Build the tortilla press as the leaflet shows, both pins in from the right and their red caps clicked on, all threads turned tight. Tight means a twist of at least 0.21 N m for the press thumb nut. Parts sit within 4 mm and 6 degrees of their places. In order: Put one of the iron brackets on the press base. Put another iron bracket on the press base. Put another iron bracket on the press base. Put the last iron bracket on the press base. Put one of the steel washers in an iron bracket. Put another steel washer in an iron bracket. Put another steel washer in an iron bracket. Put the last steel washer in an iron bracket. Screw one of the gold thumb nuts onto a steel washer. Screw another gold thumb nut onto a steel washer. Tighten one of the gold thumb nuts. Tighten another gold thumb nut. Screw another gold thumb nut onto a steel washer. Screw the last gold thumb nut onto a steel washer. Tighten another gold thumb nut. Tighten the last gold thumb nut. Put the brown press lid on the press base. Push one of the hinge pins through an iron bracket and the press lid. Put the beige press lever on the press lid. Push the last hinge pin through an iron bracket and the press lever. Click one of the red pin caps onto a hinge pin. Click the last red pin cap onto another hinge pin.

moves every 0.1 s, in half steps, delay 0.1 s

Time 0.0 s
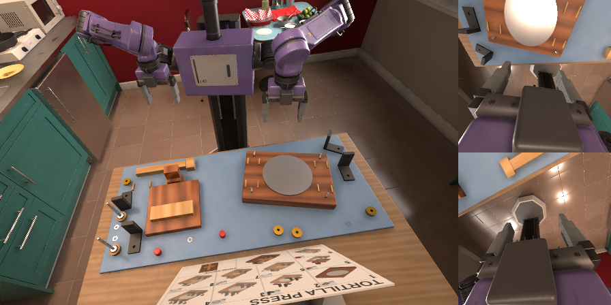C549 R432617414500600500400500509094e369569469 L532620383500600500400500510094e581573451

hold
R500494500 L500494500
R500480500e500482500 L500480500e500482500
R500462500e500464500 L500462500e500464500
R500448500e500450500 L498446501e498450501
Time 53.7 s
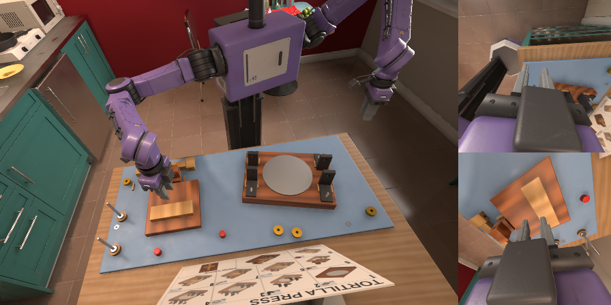C549 R433650336500600499467499406024e400605413 L611642405500600500488500401026e625550479

R364528458501592502500
R367532459500594500500
R372538461500596500500
R381542462499596503500
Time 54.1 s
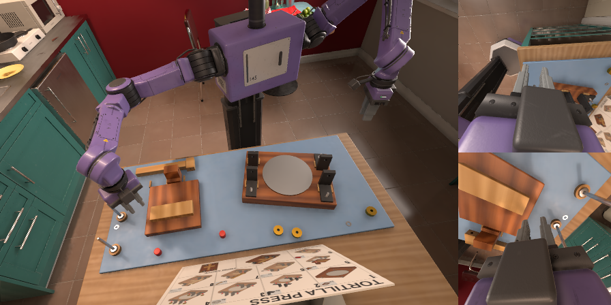C549 R409655328501600500419501442024e400605412 L611642405500600500488500401026e625550479

R395552467499596503500
R412556472499594503500
R439556481501580502500
R465550488501562502500
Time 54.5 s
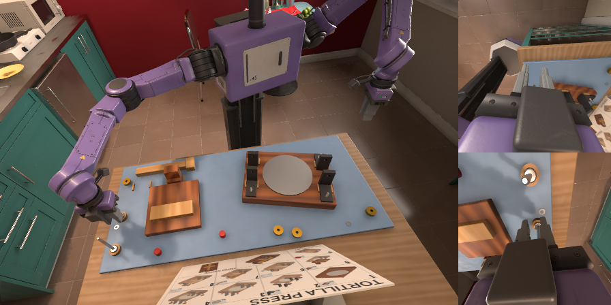C549 R392665323500600501400500497024e404602406 L611642405500600500488500401026e625550479

R485540495498536501500
R495528498
R498514501
hold
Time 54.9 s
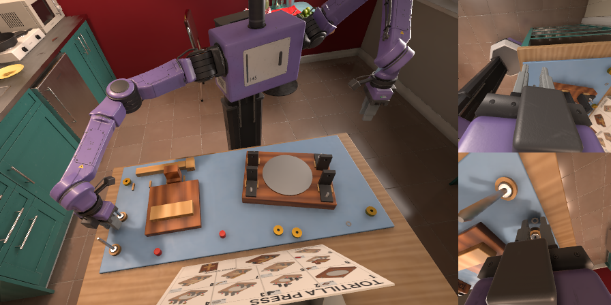C549 R391671323500600500401500513024e405602404 L611642405500600500488500401026e625550479

hold
hold
R500508500501500502500
R501518502
R501520502
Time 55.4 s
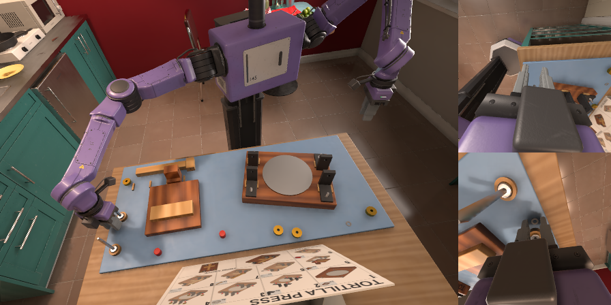C549 R390672323500600500401500513024e405602404 L611642405500600500488500401026e625550479

R501514502
R500506500
hold
R500502500500500500476
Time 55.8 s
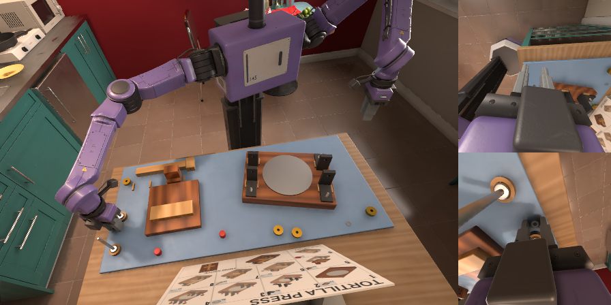C549 R391675323499600500401499513024e405602404 L611642405500600500488500401026e625550479

hold
hold
hold
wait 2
R507470502500490500500
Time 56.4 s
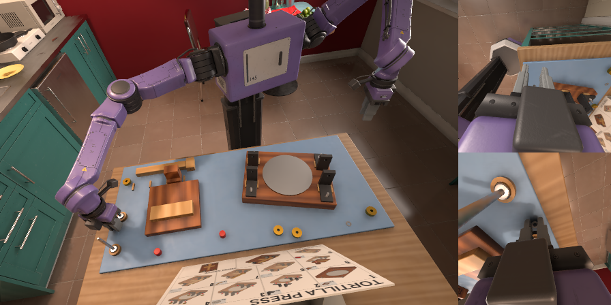C549 R391675323500600500401500513014e405602404 L611642405500600500488500401026e625550479

R521440505500476500500
R558420512500460500500
R596422521500450500500
R626434527500446500500
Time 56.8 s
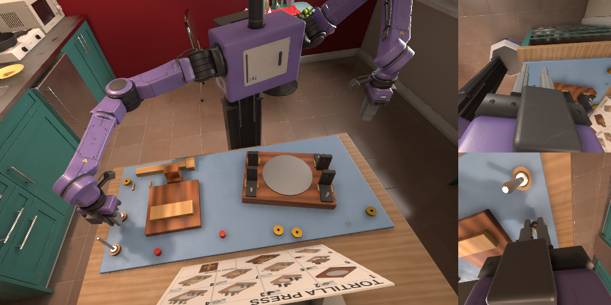C549 R400663325499600499400499491014e402603409 L611642405500600500488500401026e625550479

R639448528502446499500
R644464528502448499500
R646472528502450499500
R646478530502452499500
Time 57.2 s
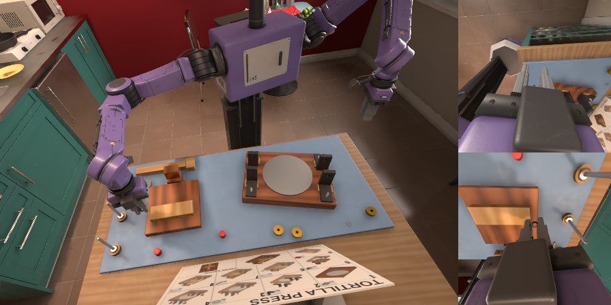C549 R426655330499600499409499459014e401604410 L611642405500600500488500401026e625550479

R647480531502452499500
R649484531502452499500
R649488531501452497500
R649494531501452497500
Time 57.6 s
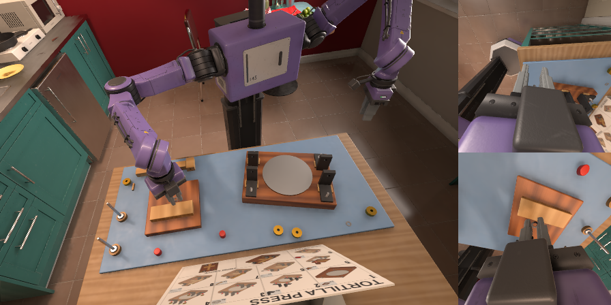C549 R453651335499600499426499433014e405599404 L611642405500600500488500401026e625550479

R649496531499452498500
R649498531500452500500
R650500533502450499500e566464438
R650506533501446497500
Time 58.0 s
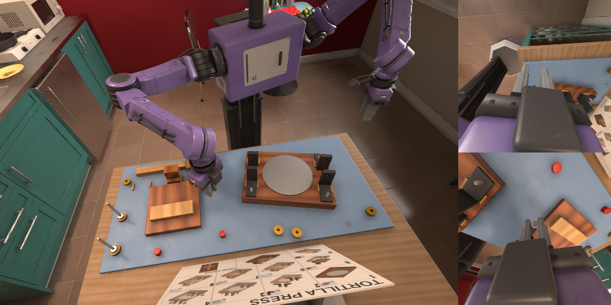C549 R477651340498600499446498416014e412592396 L611642405500600500488500401026e625550479

R644510530501444497500
R619516525501448497500
R586520518501454497500
R547522512501470497500
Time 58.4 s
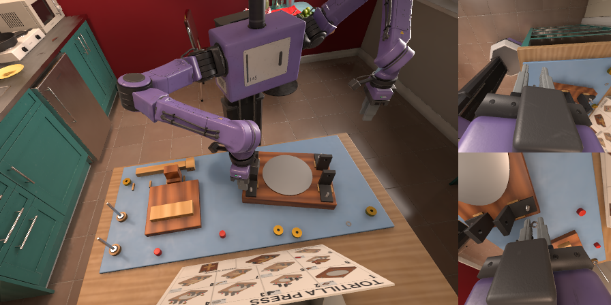C549 R503653345499600499481499402014e429587384 L611642405500600500488500401026e625550479

R519520505499486498500
R503514501
R500506500
hold
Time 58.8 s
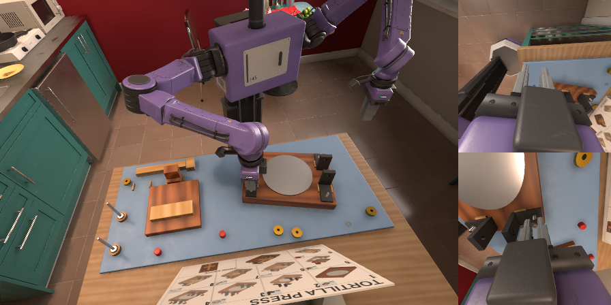C549 R505656346500600499487499401014e431587383 L611642405500600500488500401026e625550479

hold
R500502500
R500506500
R500510500
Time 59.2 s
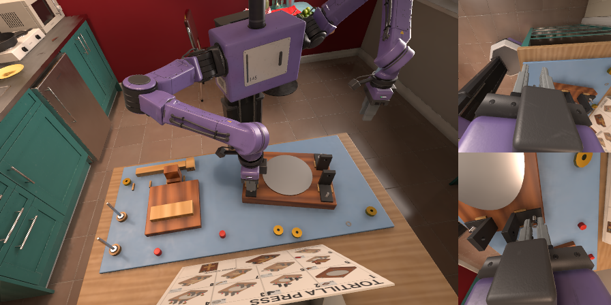C549 R505656346500600499487499401014e431587383 L611642405500600500488500401026e625550479

R503510501
R503510501502500499500
R501510502
R500510500
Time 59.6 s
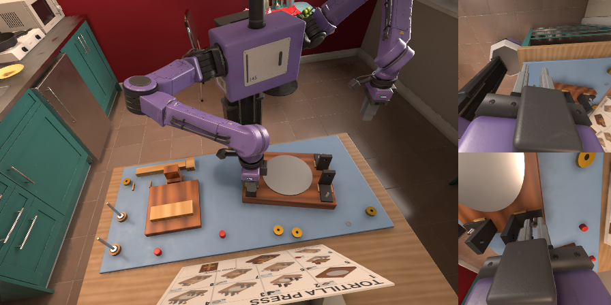C549 R506658346500600500487500401014e431588382 L611642405500600500488500401026e625550479

R500508500
R500508500
R500506500
R500508500
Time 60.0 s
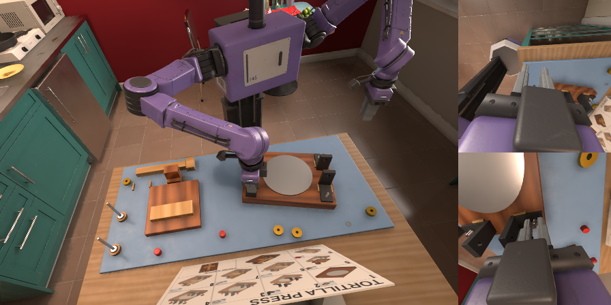C549 R506659346500600500487500401014e431589382 L611642405500600500488500401026e625550479

R500512500
R500516500
R500500500
hold
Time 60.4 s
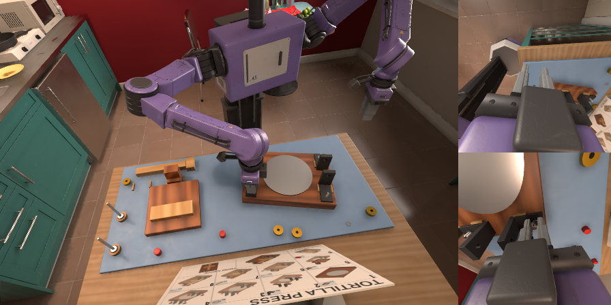C549 R506661346500600500487500401014e431589382 L611642405500600500488500401026e625550479

hold
hold
hold
hold
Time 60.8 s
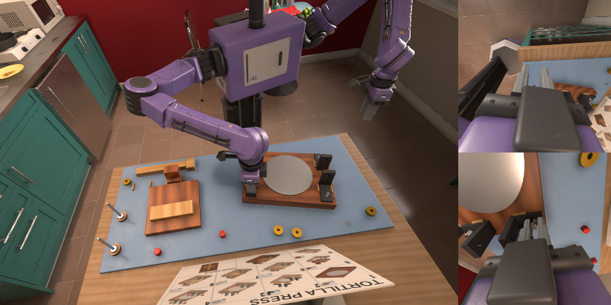C549 R506660346500600500487500401014e431589382 L611642405500600500488500401026e625550479

hold
R500504500
R501508502
R501512502
R500512500
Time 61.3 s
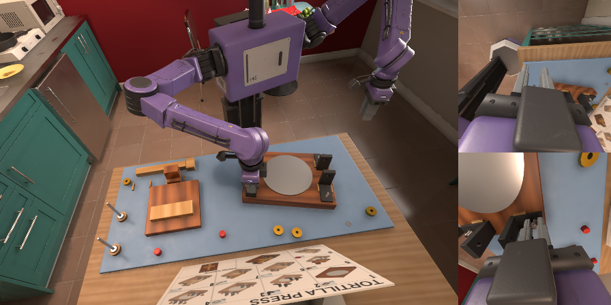C549 R506661346500600500487500401014e431589382 L611642405500600500488500401026e625550479

R502510499
R500508500
R500508500
R500510500
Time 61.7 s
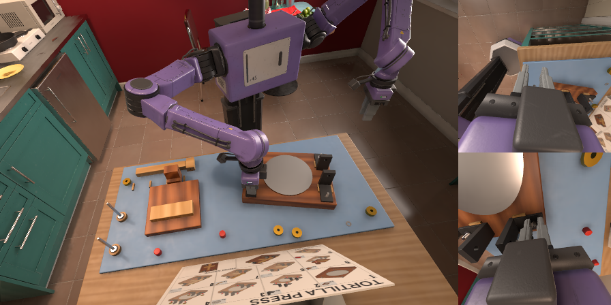C549 R506662346500600500487500401014e432590382 L611642405500600500488500401026e625550479

hold
hold
hold
R500500500500500500510
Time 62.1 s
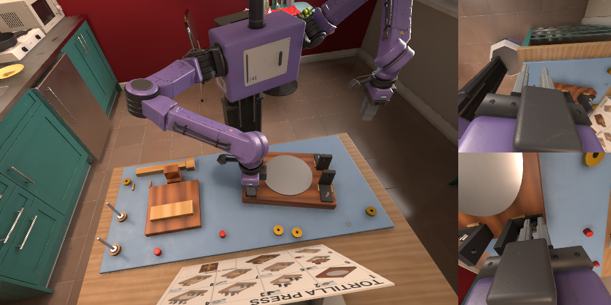C549 R506664346500600500487500401014e432590382 L611642405500600500488500401026e625550479

hold
hold
hold
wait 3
R501478502 L500486500
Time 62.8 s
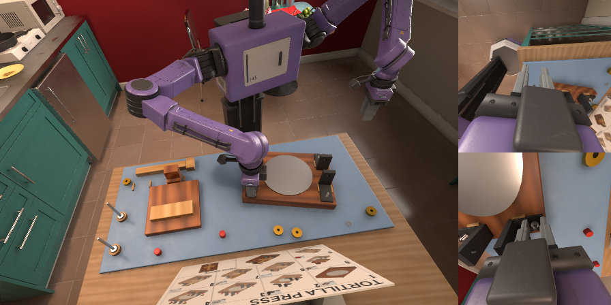C549 R506664346500600500487500401024e432590382 L611642405500600500488500401026e625550479

R501454502 L500474500
R500428500 L500466500
R500420500 L499470503
R500428500 L501480502
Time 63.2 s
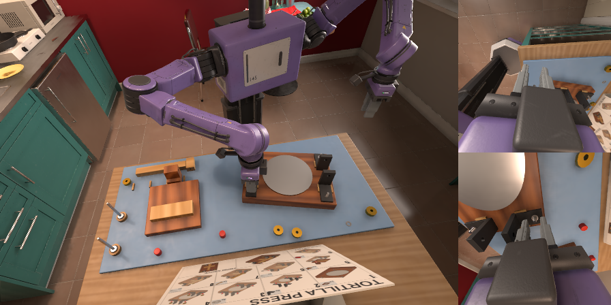C549 R506652346500600500487500401024e431586383 L611637405500600500488500401026e624549481

R501444502 L500490500
R500468500
hold
hold
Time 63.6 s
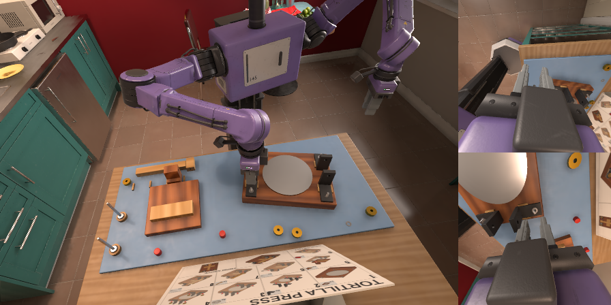C549 R506645346500600500487500401024e431583384 L611636405500600500488500401026e624548482

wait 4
R498502501
hold
L500500500
hold
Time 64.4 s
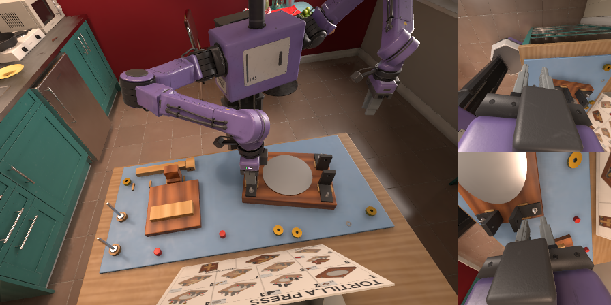C549 R505645346500600500487500401024e430583384 L611636405500600500488500401026e624548482

hold
B500500497
B500500487
B500500473
L497500499 B500500459
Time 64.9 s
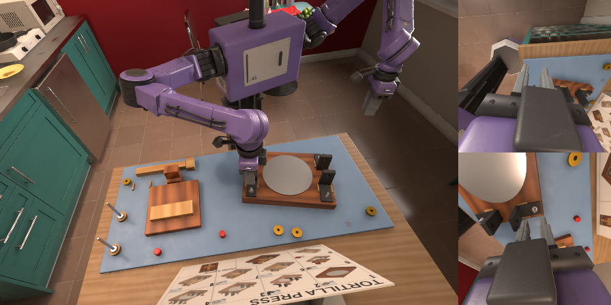C549 R504645346500600500486500401024e429583385 L610636404500600500487500401026e624548480

R496500500 L495500498 B500500447
R496500500 B500500438
L497498499 B500500430
B500500426
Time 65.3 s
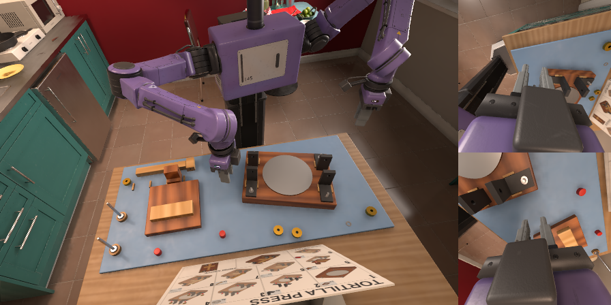C549 R480645350500600500469500405024e411583404 L594636388500600500470500405026e620548459

B500500424
R498500501 L498500501 B500500425
B500500429
B500500435
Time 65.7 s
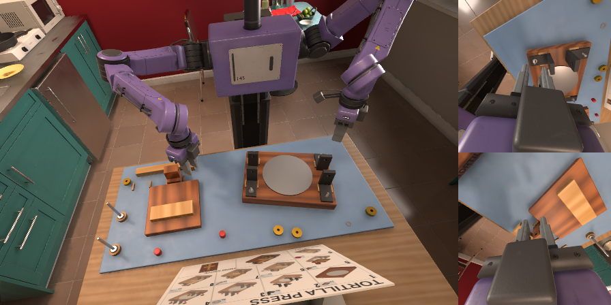C549 R450645361500600500449500414024e395584429 L570636373500600500450500414026e611548436

B500500445
R503498501 L503500501 B500500455
R504498500 L504500500 B500500468
L504500500 B500500482
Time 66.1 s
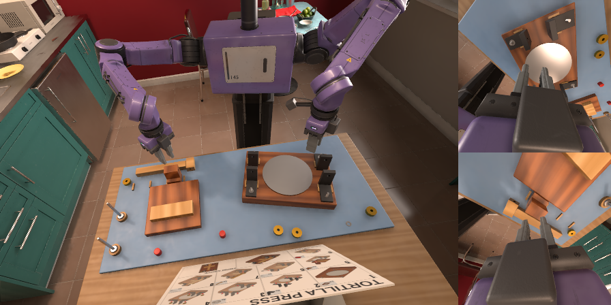C549 R431645373500600500436500423024e388583446 L552636366500600500437500422026e603548423

R504500499
R504500499 L504500500
hold
hold
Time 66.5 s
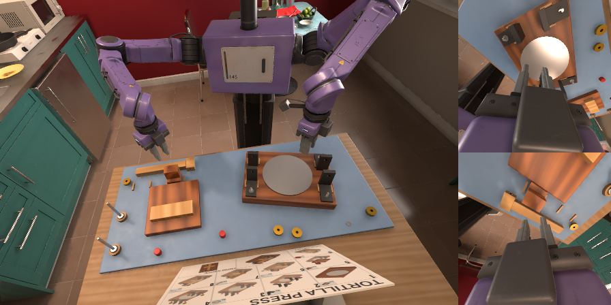C549 R429645374500600500435500424024e388583447 L550636365500600500435500424026e603548422

hold
hold
L508480488500492500504
L520464469500484500500
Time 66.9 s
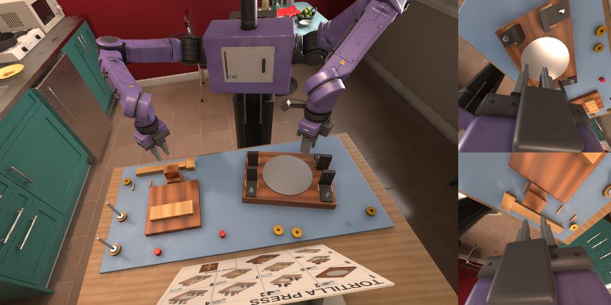C549 R430645374500600500435500424024e388583447 L550636365500600500435500424026e603548422

L540466436500476500500
L557486408500472500500e492520469
L567512391500470500500e491534450
L572530385500470500500e488544440
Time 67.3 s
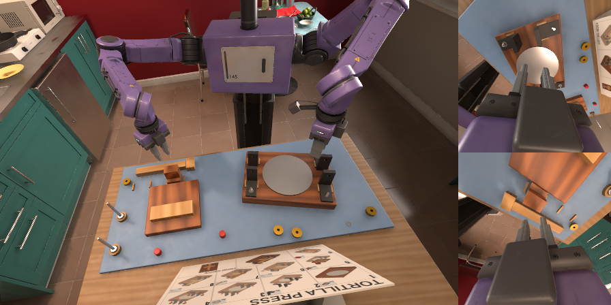C549 R430645374500600500435500424024e388584447 L558631352500600500448500414030e601551418

L571548389500472500500e483550434
L565562396500472500500e481560432
L557580408497472499500e479566433
L550598419497472499500e478574438
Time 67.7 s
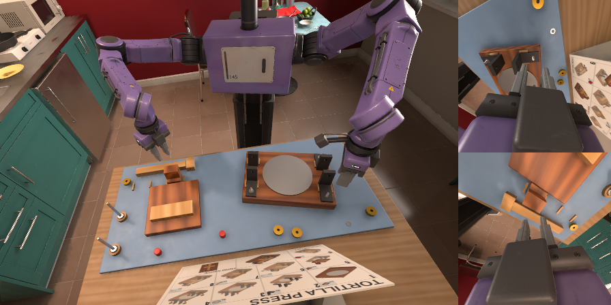C549 R430645374500600500435500424024e388583447 L571640332499600501465501406030e598562405

L540614437497474499500e480576443
L530620454497476499500
L515608473497480499500
L508588486498484501500
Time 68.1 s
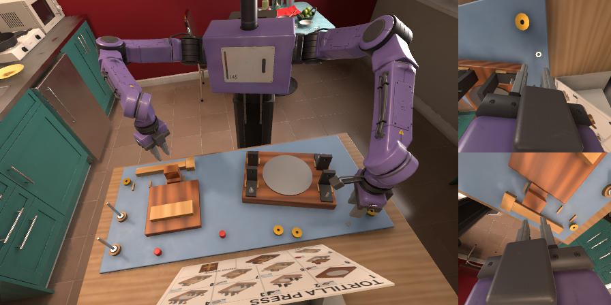C549 R430645374500600500435500424024e388583447 L578661321500600501481501402030e594575396

L501558497
L500536500
hold
L500506500
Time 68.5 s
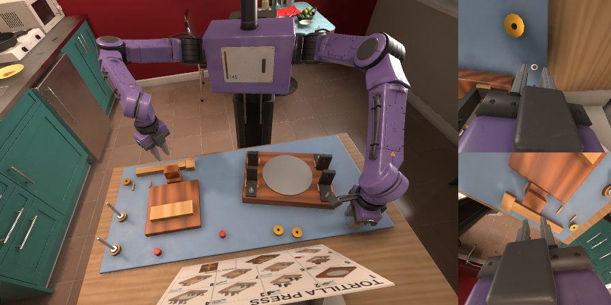C549 R430645374500600500435500424024e388583447 L579671320500600500487500401030e593579394

hold
hold
L498510501499500498500
L498520501
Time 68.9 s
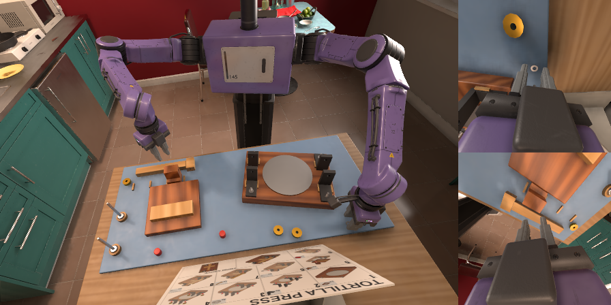C549 R430645374500600500435500424024e388583447 L578672320500600500487500401030e593580394

L498522501
L500516500
hold
hold
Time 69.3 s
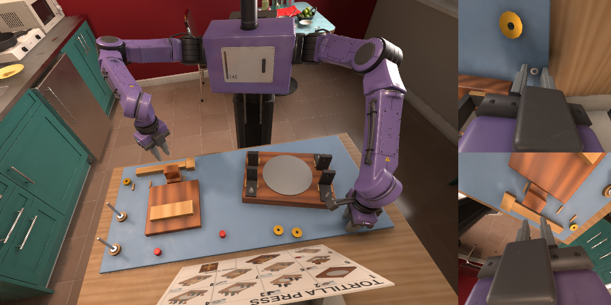C549 R430645374500600500435500424024e388583447 L578675320500600500486500401030e592581393

L500502500500500500470
hold
hold
hold
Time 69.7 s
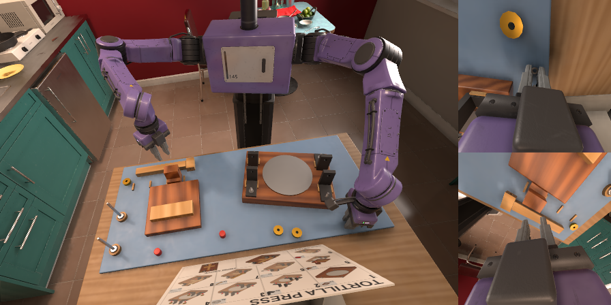C549 R430645374500600500435500424024e388583447 L578675320500600500486500401014e592581393

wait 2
L496476506
L491450514e511462517
L473422536500498500500e517434532
L459416561
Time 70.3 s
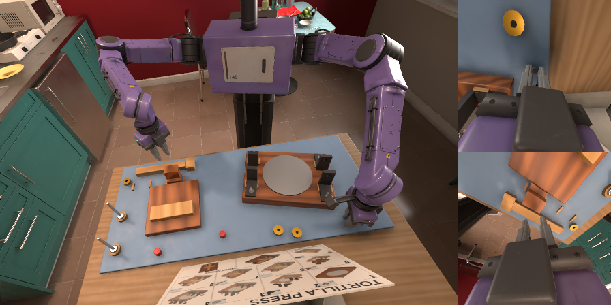C549 R430645374500600500435500424024e388583447 L577669321500600500487500401014e594575396

L446416576
L445430579
L452458565502498499500
L468486546
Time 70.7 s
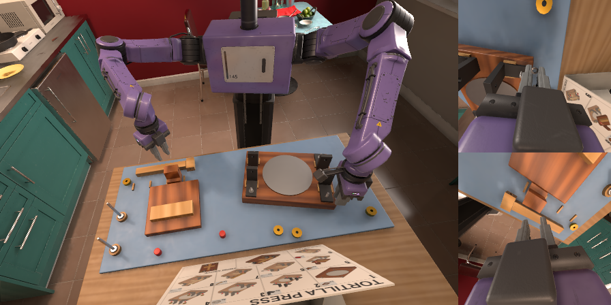C549 R430645374500600500435500424024e388583447 L567655335500600499487499401014e594560405

L483508524
L493514509
L498512501
hold
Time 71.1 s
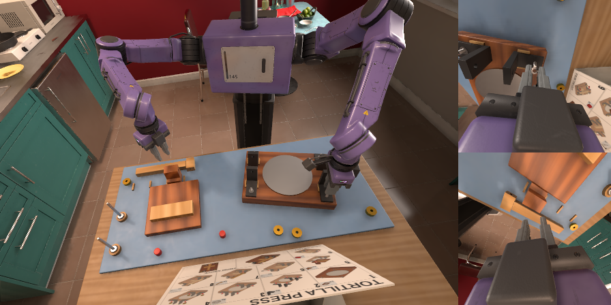C549 R430645374500600500435500424024e388583447 L564656339501600500488500401014e593559406

hold
hold
L500502500
L500506500
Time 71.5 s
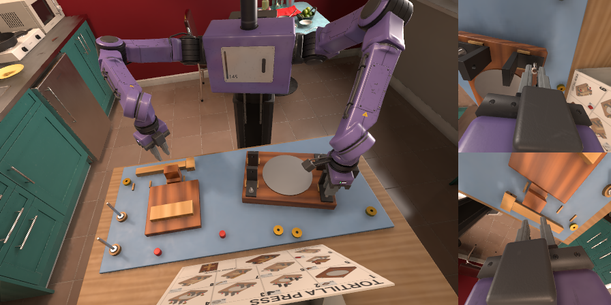C549 R430645374500600500435500424024e388583447 L564656339501600500488500401014e593559405

L498508501
L498510501
L498510501
L498510501
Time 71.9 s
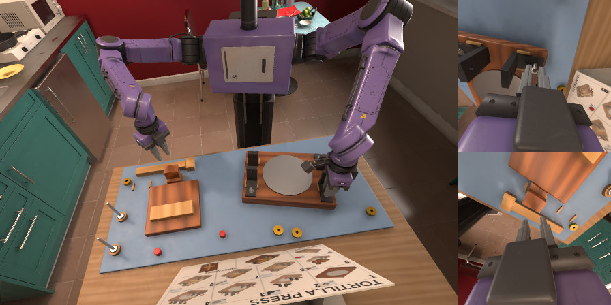C549 R430645374500600500435500424024e388583447 L564658339501600500488500401014e593559405

L500508500
L500508500e506508498
L500508500
L500508500
